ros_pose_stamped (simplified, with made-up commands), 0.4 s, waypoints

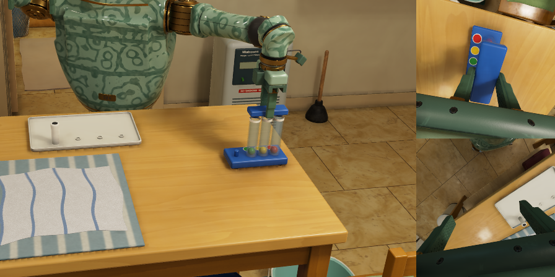R 380 -158 304, 0 0 -100, 0 100 0, 110. L 556 538 158, 1 0 -100, 92 39 0, 35. Base. Camera 2200 564 938, -88 -9 -47, -14 99 7
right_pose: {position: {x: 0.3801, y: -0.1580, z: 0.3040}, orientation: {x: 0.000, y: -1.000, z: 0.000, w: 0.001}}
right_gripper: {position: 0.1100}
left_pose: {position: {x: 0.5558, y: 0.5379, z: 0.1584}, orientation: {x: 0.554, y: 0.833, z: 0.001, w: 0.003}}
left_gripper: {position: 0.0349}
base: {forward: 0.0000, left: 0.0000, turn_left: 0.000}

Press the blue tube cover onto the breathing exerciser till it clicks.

right_pose: {position: {x: 0.3802, y: -0.1583, z: 0.3039}, orientation: {x: 0.000, y: -1.000, z: 0.000, w: 0.000}}
left_pose: {position: {x: 0.5563, y: 0.5375, z: 0.1387}, orientation: {x: 0.554, y: 0.833, z: 0.001, w: 0.003}}
left_gripper: {position: 0.0004}
